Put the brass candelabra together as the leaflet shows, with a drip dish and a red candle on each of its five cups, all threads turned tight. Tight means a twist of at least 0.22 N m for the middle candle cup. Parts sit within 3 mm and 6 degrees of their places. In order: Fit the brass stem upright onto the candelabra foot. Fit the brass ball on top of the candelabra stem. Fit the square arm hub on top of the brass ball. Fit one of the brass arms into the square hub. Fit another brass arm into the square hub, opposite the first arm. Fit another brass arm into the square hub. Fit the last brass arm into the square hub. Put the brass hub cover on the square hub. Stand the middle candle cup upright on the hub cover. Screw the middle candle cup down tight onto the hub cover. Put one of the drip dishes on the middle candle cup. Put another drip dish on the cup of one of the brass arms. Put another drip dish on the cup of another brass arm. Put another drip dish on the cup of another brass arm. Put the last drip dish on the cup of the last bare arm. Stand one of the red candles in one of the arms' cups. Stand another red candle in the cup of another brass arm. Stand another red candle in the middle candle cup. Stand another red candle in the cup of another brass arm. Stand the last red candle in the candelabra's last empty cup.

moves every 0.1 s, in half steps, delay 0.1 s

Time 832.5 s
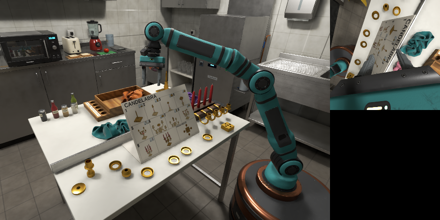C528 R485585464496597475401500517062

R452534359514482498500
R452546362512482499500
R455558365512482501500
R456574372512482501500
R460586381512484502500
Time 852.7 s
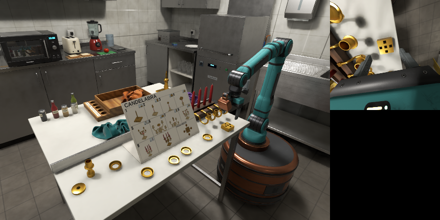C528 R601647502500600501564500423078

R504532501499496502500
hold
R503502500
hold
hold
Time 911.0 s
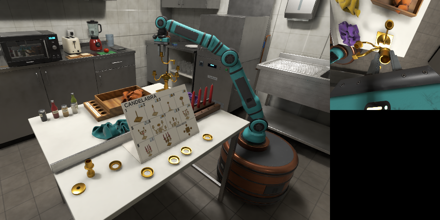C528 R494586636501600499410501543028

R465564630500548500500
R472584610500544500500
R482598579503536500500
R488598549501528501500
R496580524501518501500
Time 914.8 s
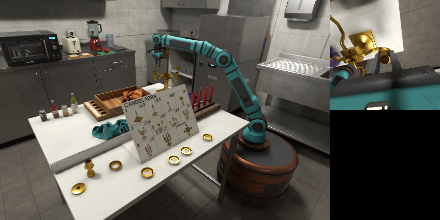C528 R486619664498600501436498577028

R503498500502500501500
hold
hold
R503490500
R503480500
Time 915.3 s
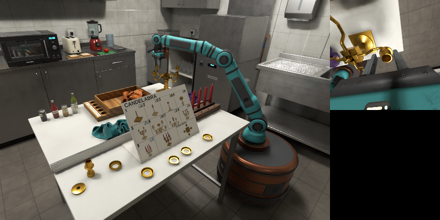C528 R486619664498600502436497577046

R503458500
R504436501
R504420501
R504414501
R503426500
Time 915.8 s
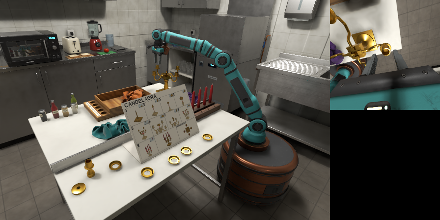C528 R486608664498600502436497577046

R503444500
R504466498
hold
hold
hold
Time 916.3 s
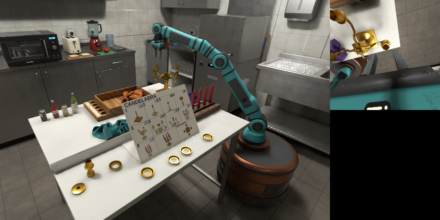C528 R486599664498600502436497577046

hold
B496501500
B488503500
B477506500
B467508499
B458511499
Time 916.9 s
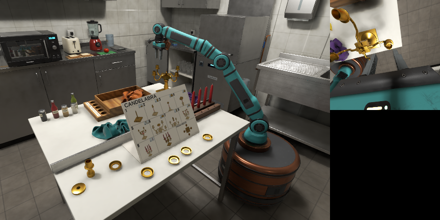C528 R489599660498600502436498577046

R503496503 B450513499
B443514499
B438515499
B435516500
B435517500
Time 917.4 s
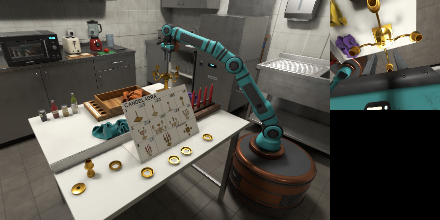C528 R508599639498600502437497577046

B436516499
B439515499
B444514499
B451513499
B459510500
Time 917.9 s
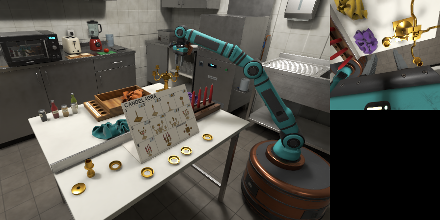C528 R530599613498600502437497577046

B468508500
B478505500
B489503500
B498503500
B503509499
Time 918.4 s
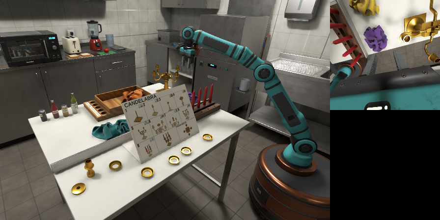C528 R540599601498600502437497577046

B505517499
B506525500
B507533500
B509540499
B511547499
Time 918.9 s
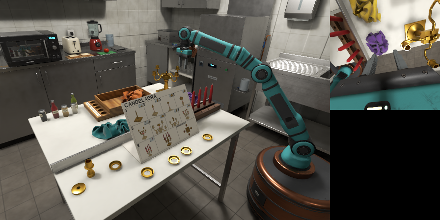C528 R532599595498600502437497577046

B512553500
B513558499
B514562499
B515565499
B515567499
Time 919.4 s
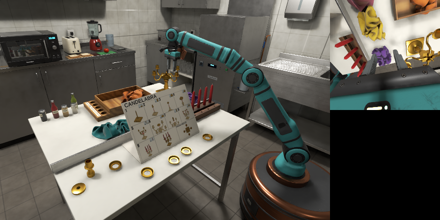C528 R510599576498600502437497578046

B515569499
B516570500
B516569500
B515567499
B514565499
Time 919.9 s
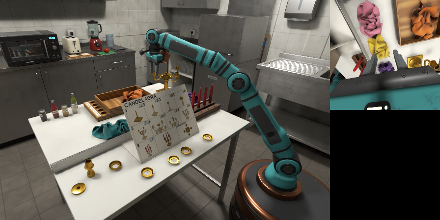C528 R481599552498600502437497578046

B514561499
B513557499
B512552499
B510546500
B509538500
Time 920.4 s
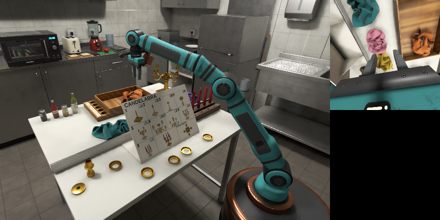C528 R457599531498600502438497578046

B507531499
B505524499
B503516500
B502508500
hold
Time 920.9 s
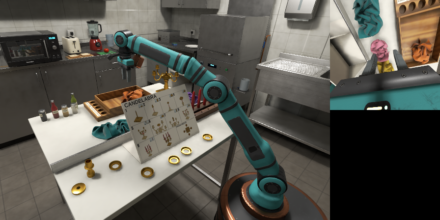C528 R445599521498600502438497578046

hold
hold
hold
R500500487
R498504473500498500500
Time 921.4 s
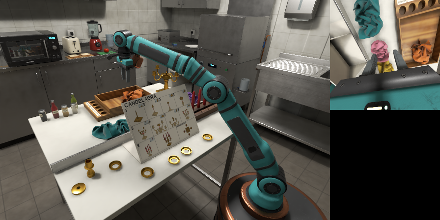C528 R445599521498600502438497578046

R493512441501494498500
R487520413502490497500
R484526384504484495500
R481530364505480494500
R479534354507474492500
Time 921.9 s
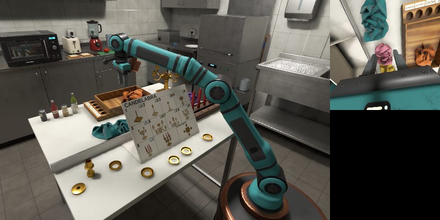C528 R442602508500600503434497575046

R477536349507472493528
R477536351509470492500
R478536350509468492500
R477536350511464491500
R476536351511464492500
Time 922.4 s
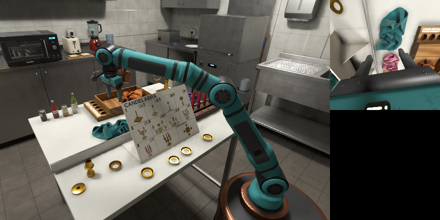C528 R437611476505599510420498560074

R475536351512462492500
R475536352512462493500
R476536350512460494500
R475538351513462494500
R474542352513462495500
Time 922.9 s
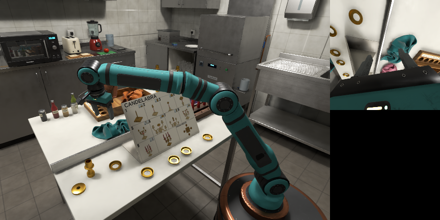C528 R431619445506598520406499535074

R473544353514462498500
R473546354514462498500
R472550357514464497500
R473556358512468498500
R473564360510470499500
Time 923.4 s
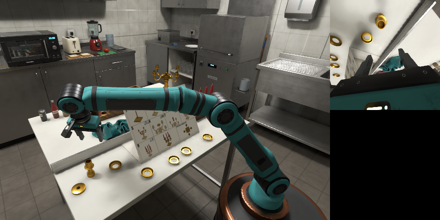C528 R425629413502595532400499508074

R476572365510472500500
R477582374510474500500
R481590399508480502500
R485592424506484503500
R491574459
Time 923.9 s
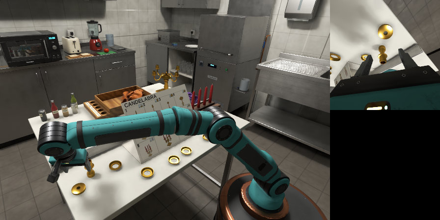C528 R419645386496592539401500488074

R497554481500494500500
R500528498
hold
hold
hold
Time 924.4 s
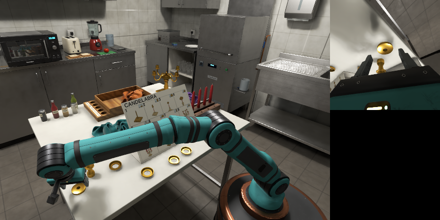C528 R418657381493591540401500483074

R501508506
R500518512
R499530518
R499536518
R499534518
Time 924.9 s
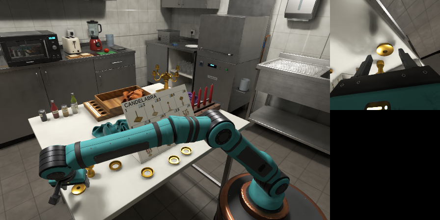C528 R417661382493591540401500483074

R500530514
R500518510
hold
hold
hold
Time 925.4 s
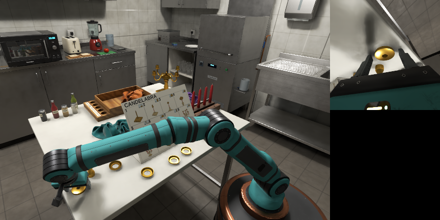C528 R417666385493591540401500483074

R504496499500500500460
R504496499500500500460
R502496500500500500460
R502496500500500502490
R502490500500500502490
R504480501500500500490
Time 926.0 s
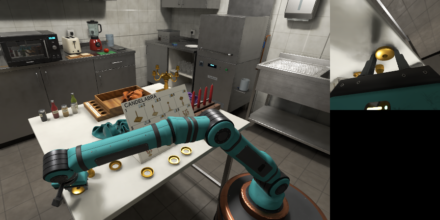C528 R417666385493591540401500483051

R502464500
R502450500
R502444500
R502448500
R504460501
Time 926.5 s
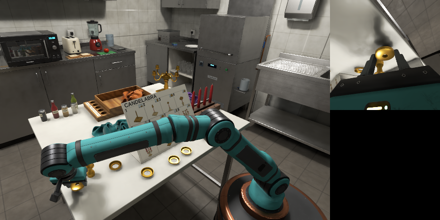C528 R417659385493592540401500483051

hold
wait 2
R502494500
hold
R502494500
R502484500
